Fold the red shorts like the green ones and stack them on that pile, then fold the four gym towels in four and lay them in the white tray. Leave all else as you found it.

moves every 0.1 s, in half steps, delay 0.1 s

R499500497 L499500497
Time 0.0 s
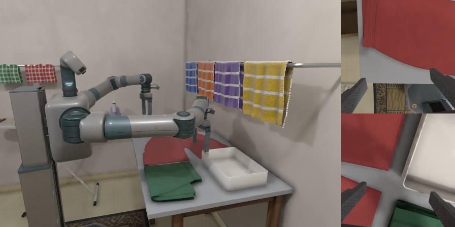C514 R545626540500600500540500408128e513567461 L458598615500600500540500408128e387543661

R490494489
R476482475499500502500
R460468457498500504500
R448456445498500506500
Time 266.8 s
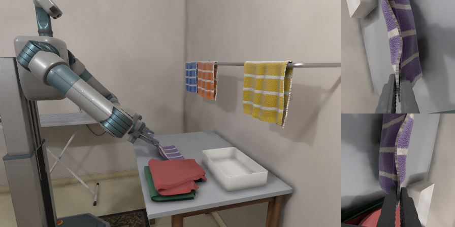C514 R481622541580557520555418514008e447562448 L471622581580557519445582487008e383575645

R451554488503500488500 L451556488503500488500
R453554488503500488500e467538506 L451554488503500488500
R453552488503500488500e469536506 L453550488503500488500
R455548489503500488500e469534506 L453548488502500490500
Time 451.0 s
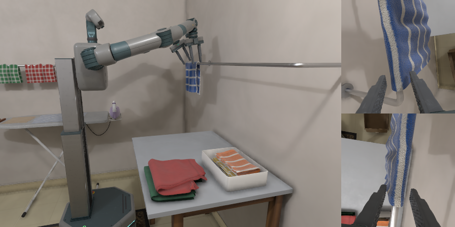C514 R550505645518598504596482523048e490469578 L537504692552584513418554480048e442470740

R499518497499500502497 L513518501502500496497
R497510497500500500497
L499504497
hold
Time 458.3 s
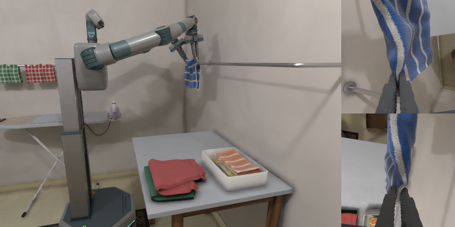C514 R549501645517599503596483523011e488465579 L535501692554583514420556480006e441470741

hold
hold
L497500497
hold
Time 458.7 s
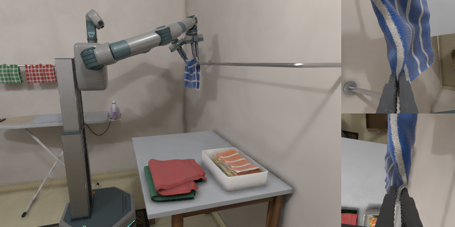C514 R549501645517599503596483523011e488465579 L535501692554583514420556480006e441470741

hold
hold
hold
hold
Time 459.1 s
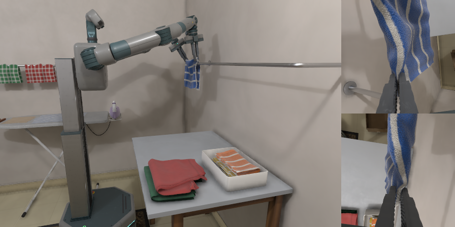C514 R549501645517599503596483523011e488465579 L535501692554583514420556480006e441470741

hold
hold
hold
R494490498502500494500 L496486498499500502500
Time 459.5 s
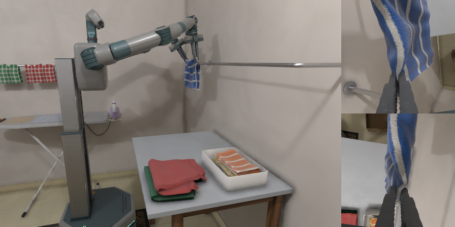C514 R549501645517599503596483523011e488465579 L535501692554583514420556480006e441470741

R493480497505500489500 L494470498500500504500
R491468496505500483500 L493454495499500506500
R488462493506500481500 L492446494499500508500
R483456493508500477500 L488440493498502510500e506458470
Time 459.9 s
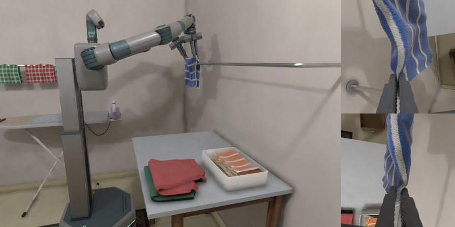C514 R549497645524597505594476523011e489464576 L535496692552584513418554480006e441467740

R482452492508500477500 L487438494498502510500e504456469
R479448493508500475500 L485434496499500508500
R477442492509500473500 L483432495
R472436490507500475500e489466460 L477428492501500498500
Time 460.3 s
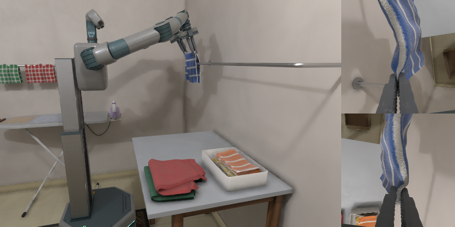C514 R547490644535593509590463522011e489461567 L534487692548587512415549480006e441460736

R465430489506500476500 L471424492502500490500
R459420489505500478500 L459420489504500486500
R451416488506500481500 L448422489504500485500
R445416485506500481500 L440430487505500483500
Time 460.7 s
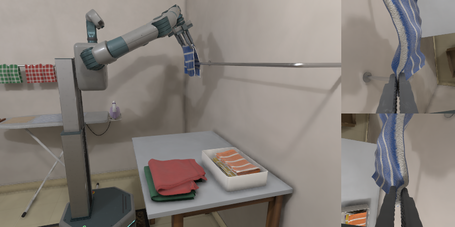C514 R541476643550586512583448520010e487455560 L528472690552584513418554480006e439454735

R442424482505500483500 L435438483503500482500e464468517
R437438479503500482500 L433452480503500484500e463472519
R430452476504500485500e479464467 L427462477504500486500
R421464475504500486500e471454457 L421472475503500488500
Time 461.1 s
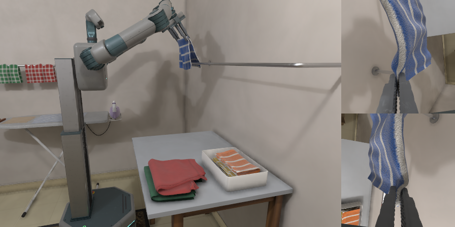C514 R531463640560579515577439518010e483448555 L518462688560578515424562481006e432449739

R415472470503500488500e468450454 L418476473503500488500
R412478467503500488500e471458457 L416482473502500490500e465474515
R412486467502500490500e468458458 L416488473504500491500e456462512
R418498469502500496500e465458461 L422500473502500496500e460464507
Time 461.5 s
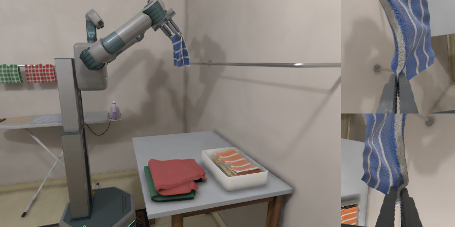C514 R519459637565574516572433517010e478441547 L506458685565574516428567482006e426445742

R424508470499500502500e469464467 L427510473499500502500e471474503
R430520470499500506500 L432522475498500506500e481484503
R436528472499500508500 L439528476499500508500e480482502
R441534475499500508500 L445534476e473476502
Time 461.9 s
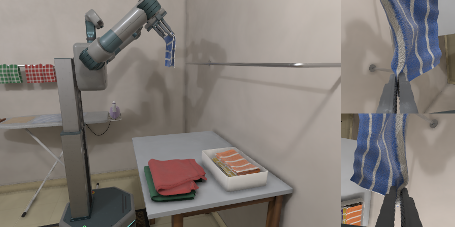C514 R504459631566573517571432517010e473435540 L492460680566574516429568483006e420440744

R443536476497500507500e487490484 L447536477499500506500e476480501
R447536477e480480481 L450534481498500506500e484488502
R454534480498500506500e480482481 L455532483498500506500
R469524487 L471522487
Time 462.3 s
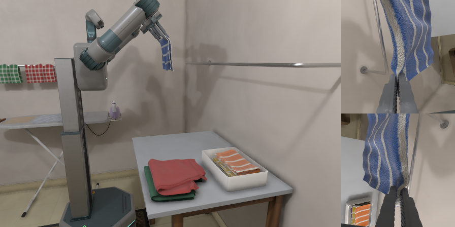C514 R496465628564575516573434518010e471434537 L484466677563576516426565482006e416437744

hold
L497506497
hold
hold
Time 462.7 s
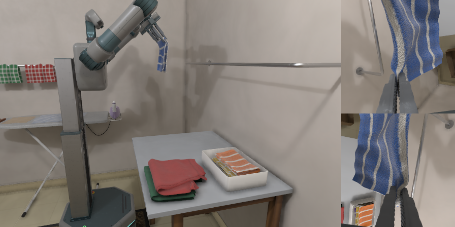C514 R493468626562577516575436518010e469432535 L481468676562577515425564482006e416437744

hold
R494500499
hold
R495502502 L496500500
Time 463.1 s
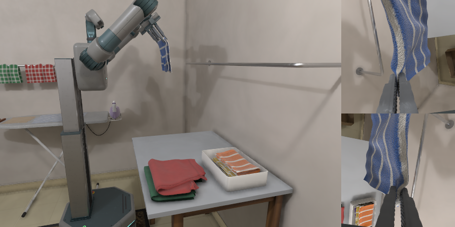C514 R493468627562577516575436518010e469432535 L481468676562577515425564482006e416437744

hold
hold
L496502498
hold
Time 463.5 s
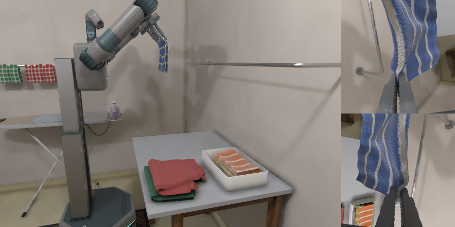C514 R493468627562577516575436518010e469432535 L481468676562577515425564482006e416437744

hold
hold
hold
hold
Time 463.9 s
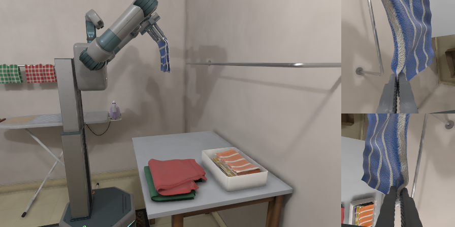C514 R493468627562577516574436518010e469432535 L481468676562577515425564482006e416437744

hold
hold
hold
hold
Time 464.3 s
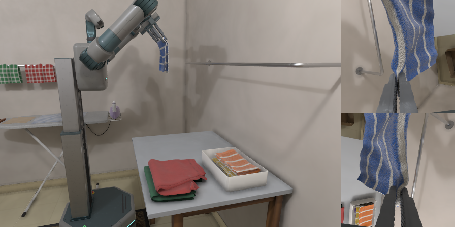C514 R493468627562577516574436518010e469432535 L481468676562577515425564482006e416437744

hold
hold
hold
hold
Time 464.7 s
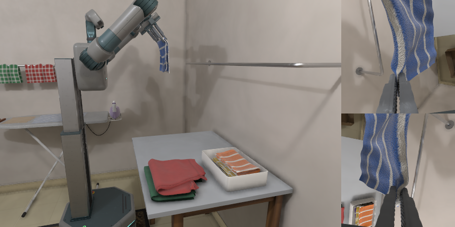C514 R493468627562577516574436518010e469432535 L481468676562577515425564482006e416437744

hold
hold
hold
hold
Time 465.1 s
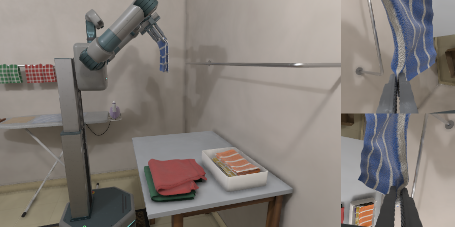C514 R493468627562577516574436518010e469432535 L481468676562577515425564482006e416437744

hold
hold
hold
hold
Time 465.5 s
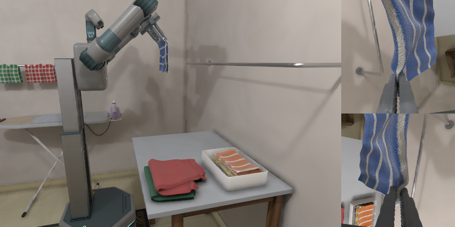C514 R493468627562577516574436518010e469432535 L481468676562577515425564482006e416437744

hold
hold
hold
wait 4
B499497500
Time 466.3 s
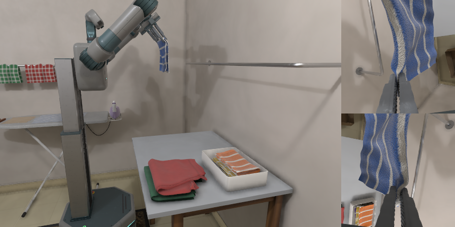C514 R493468627562577516574436518010e469432535 L481468676562577515425564482006e416437744

B496489500
B492478500
B489468501
R495498481503500499500 B486460501
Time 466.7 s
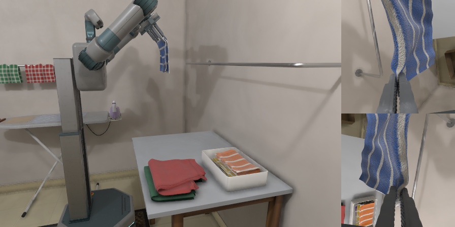C514 R492468623562577515575436519010e469432531 L480468672562577515425564481006e415437739

B484452500
B482446500
B480441501
B478438501
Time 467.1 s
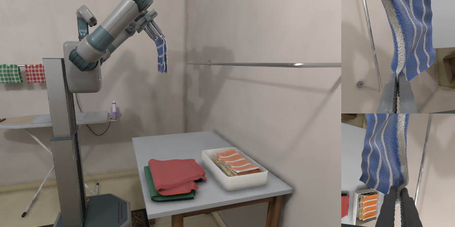C514 R490467598563576516574435518010e467432509 L478468647562577516425564482006e413436718

B478436500
B478436500
B479436500
B479439500
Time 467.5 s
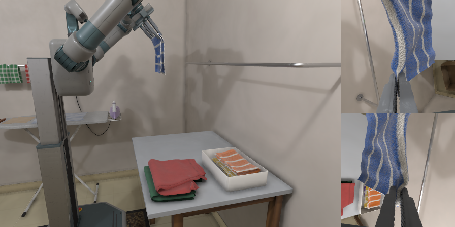C514 R487467570563576516574435518010e464432481 L475468618562577515425564482006e410437690

B481443501
B483449501
B485456500
B487465500
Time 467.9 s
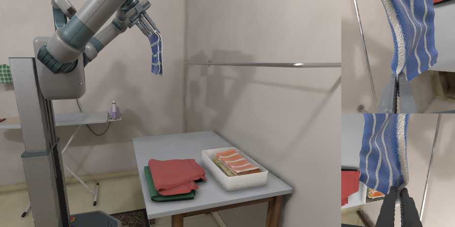C514 R485468543562576517574435518010e462432455 L473467592562577516425564482006e407437664

B491474500
B494483500
R497502507
hold
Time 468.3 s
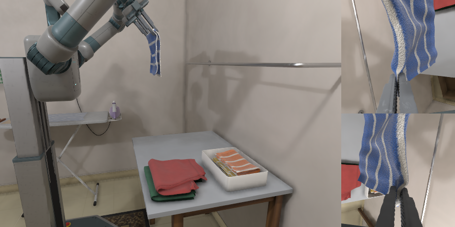C514 R483468533563576516574435518010e461432443 L471468582562577516425564482006e405437651

hold
hold
hold
hold
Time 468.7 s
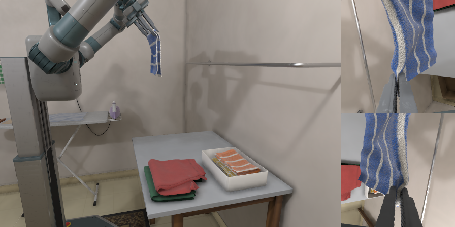C514 R483468535562576516574436518010e460432442 L472468584562577515425564481006e406437651

hold
hold
hold
hold
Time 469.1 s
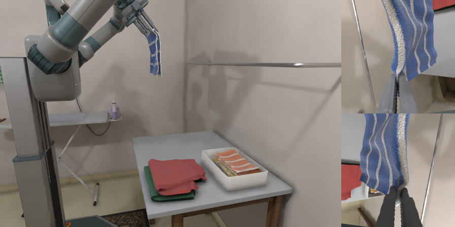C514 R483468534563576516574435518010e460432442 L471468583562577516425564482006e405437651

hold
hold
hold
R496520505500504504500 L504518506501504503500
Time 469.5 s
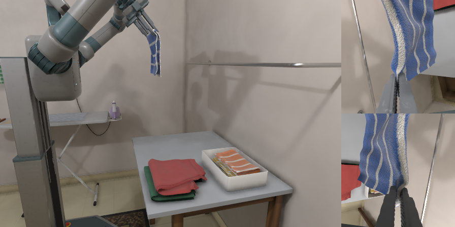C514 R483468534562576516574435518010e460432442 L471468583562577516425564481006e406437651

R495542511499510506500 L513538516499510506500
R496562520500516511500 L520558528500514511500
R495570526499518513500 L524568534499516513500
R491576531498520514500 L525574537499518513500
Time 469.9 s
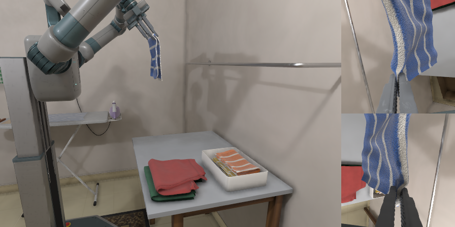C514 R483473535561578513577438515010e462433446 L473472585560579513423562485006e406441654

R487580529500520515500 L524576536499520513500
R483584530499522517500 L524580536500522515500
R483586530499522517500e521522563 L524582534499524517500e499564537
R481590533498524519500 L526586535499524517500e499562532
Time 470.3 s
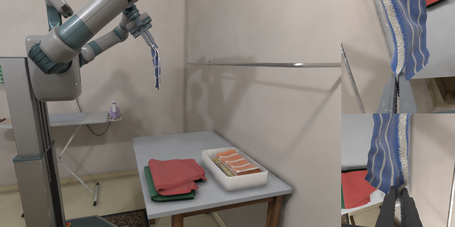C514 R481488542554584505584446504010e466436455 L479487593554584505416554495006e407452661

R480592537500526520500 L527590538499526517500e498562530
R476594540500528520500 L525592539499526517500
R476594542500528520500 L523592538500528520500
R473592543502530520500 L520592535502528520500
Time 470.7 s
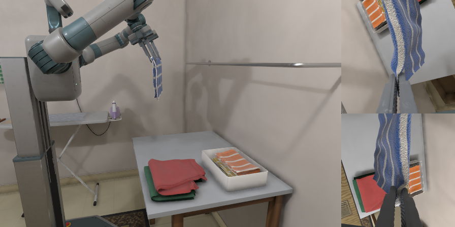C514 R479504549544590497589456491011e470441467 L484502599545589497411545508006e406463667

R468592545504530521500 L517590531504530521500
R465590546508532523500 L515590530507532520500
R462588549512532523500 L514588532510534522500
R458584552514534523500e515552550 L514586532512534523500e525532491
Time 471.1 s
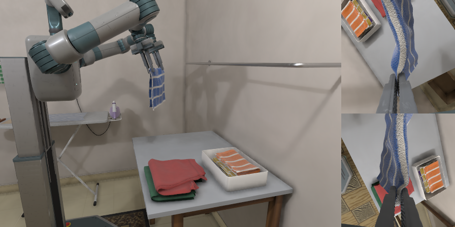C514 R474519557531595492591468473011e474449479 L487517605532594492409533525006e408473670

R453582554514534523500 L513584532512536523500e532528486
R450580557512534523500 L511582531512536523500e533526484
R449578559512534523500 L510582533512536523500
R449578559512534523500 L509580530514536523500
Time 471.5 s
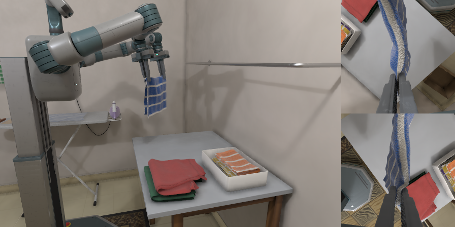C514 R466533567517598494587483453011e476458488 L490532611518598494413518546006e412479668

R447578558514536523500 L505580528514536523500
R447578558514536523500 L501578522515536522500
R446576560515534522500 L498578521515534522500
R446574560515534520500 L492576518514534519500
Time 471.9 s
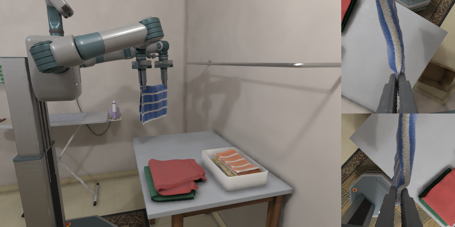C514 R458546578503600499576498435011e478469496 L491546617503600499423503564006e418485665

R445574563517534516500 L488576517514534517500e528524480
R443572567518534514500 L483572514516536513500e526516481
R440570570517534512500 L482570512519536512500
R440566568518532510500e491548542 L479566508518534510500
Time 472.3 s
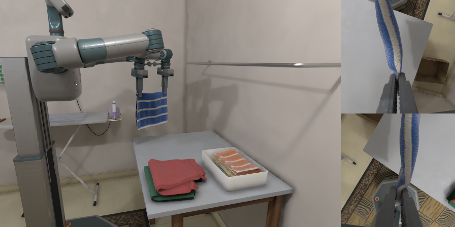C514 R449559589494599509561511421011e478480502 L490558620494599508438490578006e422489662

R441564566518532510500e489546541 L477566508518532510500
R446562560518530510500 L476564505516532509500
R450562555516530509500 L479564504516532509500
R459560545517528507500 L481562503514530508500
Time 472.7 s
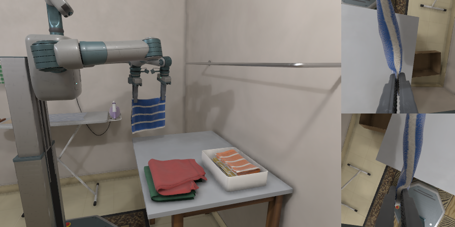C514 R440570601491598519544521413011e477489509 L486570622491598520455479587006e425492660

R466560538515526506500 L484560502514528508500
R476560527515524506500 L487558501515524506500
R483558519514522508500 L490558498513522506500
R488558512515518506500e505544489 L494558493513518506500
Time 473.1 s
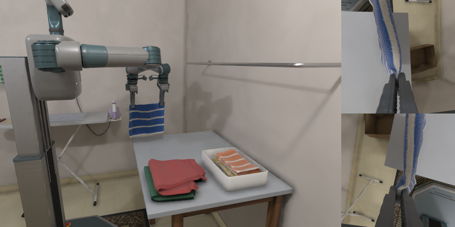C514 R435580608491595529530530409011e475498513 L484580623491595529471470591006e427497658

R492554508513512506500 L499554491514514504500
R497538503510506502500 L499538493
hold
L499504497
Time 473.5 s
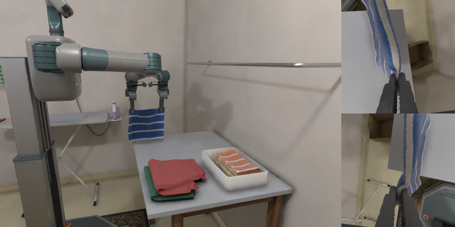C514 R434588609491593536522537410011e476505512 L484588622491593536478463590006e431502654

hold
hold
hold
hold
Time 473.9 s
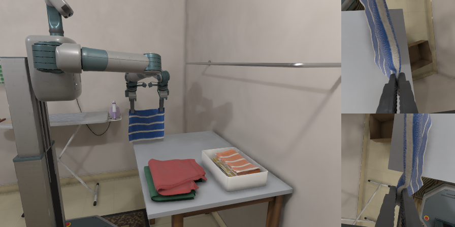C514 R434588610491593536522537410011e476506511 L484588622492593536478463590006e431502654

L499500497502500501500
hold
R502500496
R502500494
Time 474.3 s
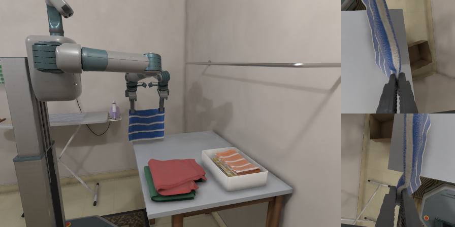C514 R434588610491593536522537410011e476506511 L484588622491593536478463590006e431502654

hold
hold
R500502496
hold
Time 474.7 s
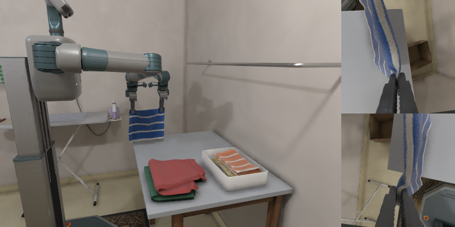C514 R435588609491593536522537410011e476506511 L484588622491593536478463590006e431502654

hold
hold
hold
R497514492 L499514491
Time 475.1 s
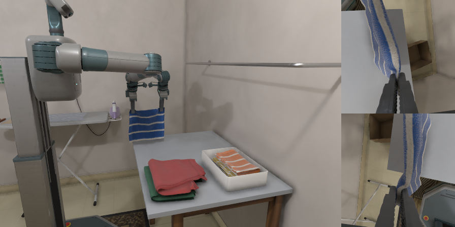C514 R435589609491593536522537410011e476506510 L484588622491593536478463590006e431502654

R497526486500502500500 L501526483
R497534477502502501500 L502534475
R500534470 L503534467502500501500
R505530459504500500500 L507530457504500502500
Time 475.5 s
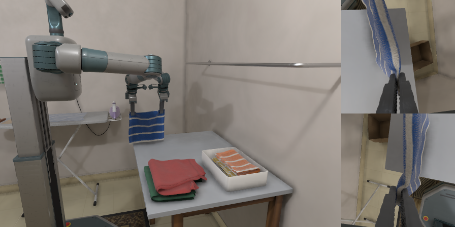C514 R434593607491593537522538410011e477508509 L484592619491593536478463590006e432504652

R511526448504500500500 L509526447506502502500e538512451
R512528442506500501500 L512526442506502501500
R513532440506500502500 L513530440506500501500
R511540444506500502500e518522438 L513538445506500501500
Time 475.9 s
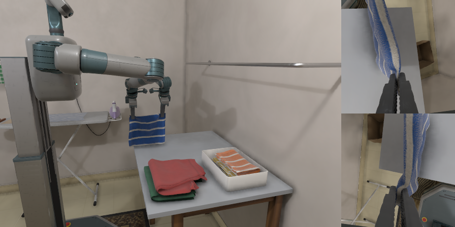C514 R436597600491592539521540411011e479512501 L486597612490592538479460589006e438507645

R509548447506500502500 L511546448506500501500
R509556449506500501500 L508556451506500501500
R510562452506500501500 L508562451506500501500
R508568451506500501500 L508566451506500501500
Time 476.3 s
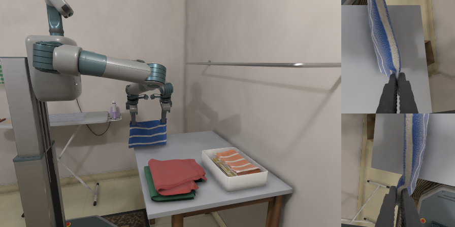C514 R438605590490590542521544412011e482518491 L488605602490590542479457588006e443513636

R508570451506500502500 L509570449506502501500
R509570449506500502500e499548436 L509570449506502501500
R509570447506500501500e498540438 L509570449506500501500
R509566447508500501500 L511566448508500501500
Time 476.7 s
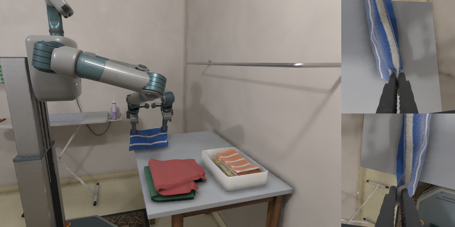C514 R440617582489588545520547414011e481528481 L490617594489589545479454586006e447521625

R510564446508500501500 L512564446508500501500
R510562446508500501500 L511560444508502501500
R513562445506500501500 L510560446508502501500
R510560446506500501500 L510558446508500501500
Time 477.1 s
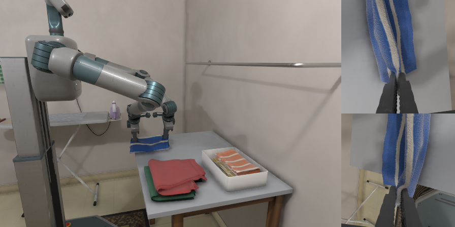C514 R442628573488586550520551416011e480536469 L492628585488586549480449584006e450530611

R512556446506500501500 L511556448508500501500
R511552448508500501500e490518441 L511552448506500501500
R511548448507500503500e491512444 L511546448506502501500
R511542450506500502500e492508449 L509540449506502501500
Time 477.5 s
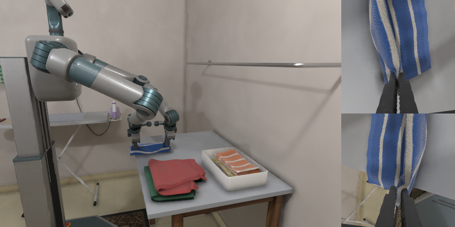C514 R444636565488584553520554418011e477542458 L494636577486584552480446582006e450539595

R508536451506500502500e491508450 L509536449506500501500
R509530454e492502453 L509530454
R508528456504500500500e494498458 L508526456504500500500
R507522457 L508520460504502500500
